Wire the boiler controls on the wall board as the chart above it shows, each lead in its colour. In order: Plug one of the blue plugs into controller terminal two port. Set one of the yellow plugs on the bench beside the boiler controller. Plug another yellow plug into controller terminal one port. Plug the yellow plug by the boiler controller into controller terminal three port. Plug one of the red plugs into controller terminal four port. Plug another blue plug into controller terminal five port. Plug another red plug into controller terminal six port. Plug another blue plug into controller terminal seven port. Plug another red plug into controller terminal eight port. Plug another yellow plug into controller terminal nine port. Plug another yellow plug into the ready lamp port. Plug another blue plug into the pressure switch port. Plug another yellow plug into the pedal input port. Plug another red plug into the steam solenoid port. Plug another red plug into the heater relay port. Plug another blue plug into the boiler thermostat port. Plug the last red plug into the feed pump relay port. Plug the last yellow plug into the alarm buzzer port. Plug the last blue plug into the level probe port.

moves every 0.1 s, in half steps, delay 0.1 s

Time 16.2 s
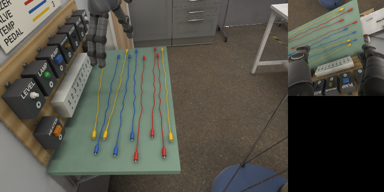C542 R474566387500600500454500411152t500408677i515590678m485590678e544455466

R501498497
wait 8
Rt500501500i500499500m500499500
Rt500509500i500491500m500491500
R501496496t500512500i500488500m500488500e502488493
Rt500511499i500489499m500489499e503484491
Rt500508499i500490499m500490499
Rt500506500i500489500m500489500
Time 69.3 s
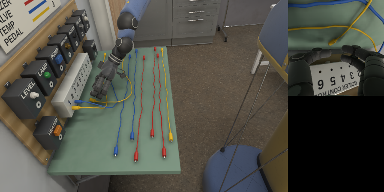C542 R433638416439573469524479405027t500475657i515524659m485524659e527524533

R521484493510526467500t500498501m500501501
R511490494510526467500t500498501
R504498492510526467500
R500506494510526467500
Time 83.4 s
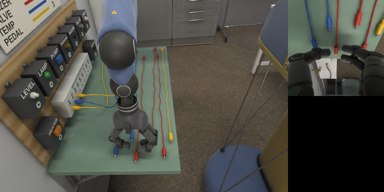C542 R483643343499599489600500492026t500475658i515524660m485524660e488504447

R501536497500496500500t500501500i500499500m500499500
R502532499t500504498i500496499m500496499
R502524499t500499501i500499501m500499501
R502512499t500502499i500497499m500498499
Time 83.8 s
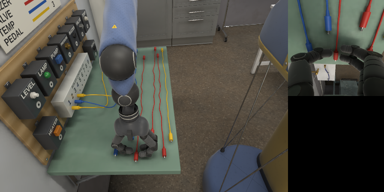C542 R483650342500599489600499495019t500479657i515520659m485521659e487510446

Rt500498501i500501501m500501501
Rt500502501i500498502m500497501
Rt500503501i500497502m500496501
Rt500504501
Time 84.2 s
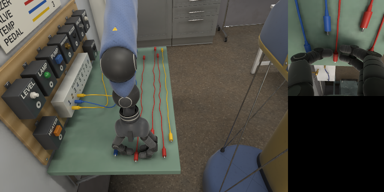C542 R483651343500599489600499495017t500480658i515518659m485520660e487511445

Rt500504500i500496501m500495500
Rt500504500i500496501m500495500
Rt500499500m500499500
Ri500497501m500501500
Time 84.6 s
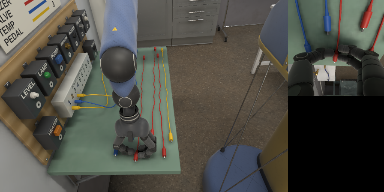C542 R483651343500599489600499495008t500484659i515514659m485515661e487511445

Rt500498500i500496501
hold
Ri500496501
Ri500496501
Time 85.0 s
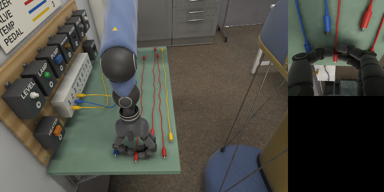C542 R483651343500599489600500495009t500482659i515510659m485516660e487511445

Ri500496501
Ri500496501
Ri500496501
Rt500502500i500501501m500499500
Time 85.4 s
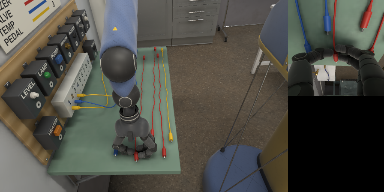C542 R483651343500599489600500495007t500481659i515506659m485517661e487511445

Rt500506498i500498499m500495498
Rt500511495i500495497m500491496
Rt500513493i500492495m500489494
Ri500492496
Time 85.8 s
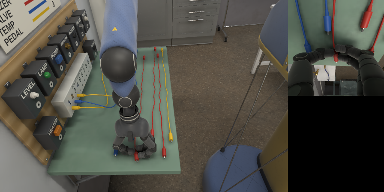C542 R483651343500599489600500495004t500484658i515505659m485516660e487511445

Ri500492496m500489495
hold
Rt500511494
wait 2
R501498497
R501488497
R501476497
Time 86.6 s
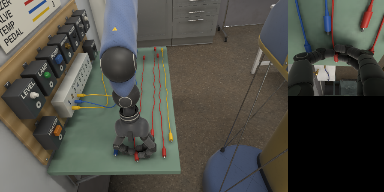C542 R483651343500599489600500495002t500485658i515504659m485516660e487511446

R502468499t500508496i500494497m500491496
R502470499i500495498
R502480499
hold
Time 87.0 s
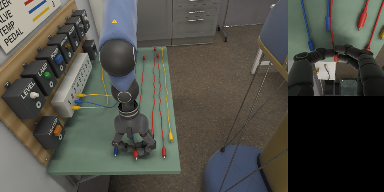C542 R483646343500599489600500495002t500485658i515504659m485516661e487508447

hold
hold
hold
R501478497t500510495i500493496m500489495
R501458502500502500500t500512493i500492495m500488494
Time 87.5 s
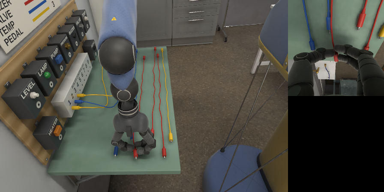C542 R483645343500599489600500495002t500485658i515504659m485516661e487507447

R490450520500514500500i500491495m500487494
R482456540499528496500t500512493
R476464553496534495500
R474470553496536495500
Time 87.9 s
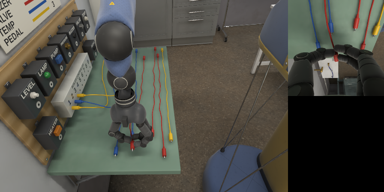C542 R480636347499599489599499485002t500485658i515503659m485515661e488502453

R474474553497538497500
R473474551497538497500
R474474553496538495500
R474476555496538495500e521500569
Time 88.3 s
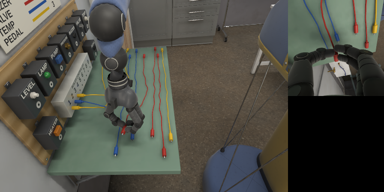C542 R474631359499599486591495459001t500485658i515503659m485515661e491502469

R474478555495536497500e522498564
R474478553495536497500t500513492i500491494m500486493
R474476553496538495500t500513493i500491495m500487494
R476484553496538495500
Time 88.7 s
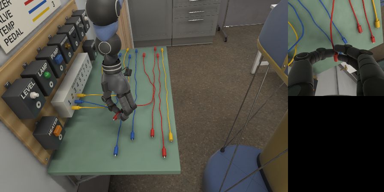C542 R468626370497598482576491436001t500485658i515503659m485515661e496501483

R476484553495536497500t500514492i500490494m500486493
R474484555495536497500t500513492
R474486553494536496500i500491494m500487493e526508557
R474488553494538496500e525506551
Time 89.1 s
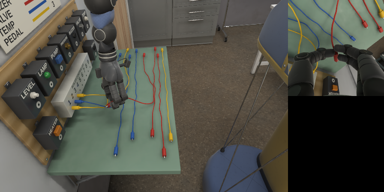C542 R463623382495598480555486418001t500486659i515503659m485515661e501503496

R476488553497538497500t500514492i500490494m500486493
R476490553497536497500
R474492553495536497500t500515491i500489493m500485492
R474498553494538496500
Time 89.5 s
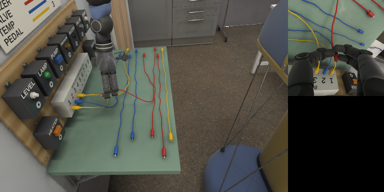C542 R457621394492597478531482407001t500486659i515503660m485515661e507504506

R472508554494538496500t500513492i500491494m500486493
R467520551495534497500t500514491i500489493m500485492e523522537
R451530536496526499500i500490494e507524515
R435528520497516499500t500513492i500491494m500487493e494524494
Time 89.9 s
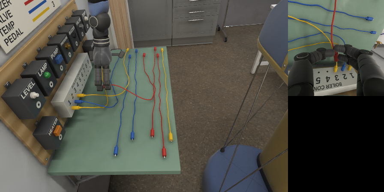C542 R450623406489597477504477403001t500486659i515503659m485515661e512508515

R436518505500508500500t500514492i500490494m500486493e482518479
R455514498t500515491i500489493m500484492e485516482
R475498496t500517489i500487492m500483491e491504486
Rt500518488m500482490e497510499
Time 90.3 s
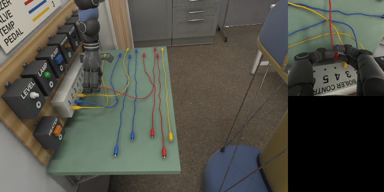C542 R437628408488596476496476403001t500486659i515503660m485515661e510511512

R500494500t500517489i500488492m500483491
Rt500513492i500491494m500486493
hold
hold
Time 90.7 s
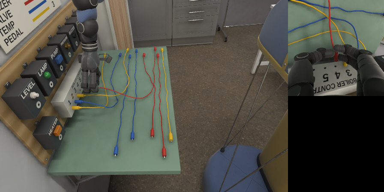C542 R437628409487596477496476403001t500486659i515503659m485515661e509512512

hold
hold
R499496498498506501500
R492498496497512499500
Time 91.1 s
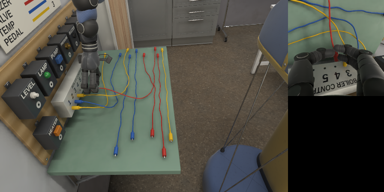C542 R436628408487596477496476403001t500486659i515503659m485515661e509512511

R488498496497516497500
R485498494497518497500
R482498496497514499500
R480498496
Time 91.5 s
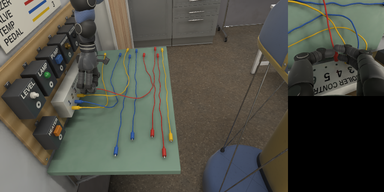C542 R433628408486596476484474405001t500486659i515503660m485515661e509514511

R480496498
R483496499
R483496499
R480498498t500515491i500490493m500485492
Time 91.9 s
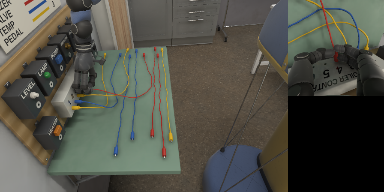C542 R430628408486596476483473405001t500486659i515503660m485515661e508514509

Rt500516490i500488493m500484492e491496486
Rt500518489i500487492m500483491
hold
hold
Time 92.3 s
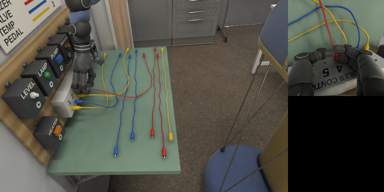C542 R428628408485596476483474405000t500486658i515503659m485515661e507514508

R497498499t500516490i500490493m500485492
R502498499t500506495i500501497m500493495
R504498499t500496499i500513500m500503498
R503498501t500492500i500514500m500506499
R503498501t500491501i500516501m500506500
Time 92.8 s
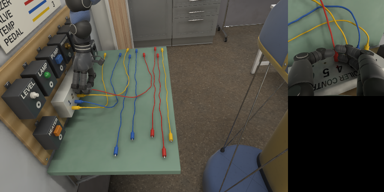C542 R429629408485596476483473405004t500485658i515507659m485516660e507514509

R507496502i500509501m500505500
R517490501t500498501
R532482502m500501500
R553468506t500501500m500499500e520478527
